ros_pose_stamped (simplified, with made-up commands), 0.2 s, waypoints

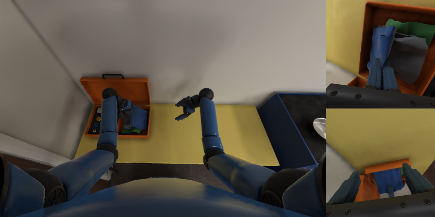R 546 -94 151, 4 58 -81, -100 7 0, 91. L 552 198 113, 0 -39 -92, 1 92 -39, 7. Base. Head 0 57. Camera 100 0 887, 54 0 -84, 0 -100 0
right_pose: {position: {x: 0.5458, y: -0.0945, z: 0.1506}, orientation: {x: -0.650, y: 0.696, z: 0.207, w: 0.224}}
right_gripper: {position: 0.0910}
left_pose: {position: {x: 0.5518, y: 0.1981, z: 0.1133}, orientation: {x: 0.003, y: 0.980, z: -0.200, w: 0.001}}
left_gripper: {position: 0.0072}
base: {forward: 0.0000, left: 0.0000, turn_left: 0.000}
head: {pan: 0.000, tilt: 1.001}

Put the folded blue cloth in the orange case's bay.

right_pose: {position: {x: 0.5459, y: -0.0945, z: 0.1505}, orientation: {x: -0.650, y: 0.696, z: 0.207, w: 0.224}}
left_pose: {position: {x: 0.5519, y: 0.2099, z: 0.1045}, orientation: {x: -0.002, y: 0.971, z: -0.239, w: 0.002}}
left_gripper: {position: 0.0064}
base: {forward: -0.0001, left: -0.0001, turn_left: 0.000}
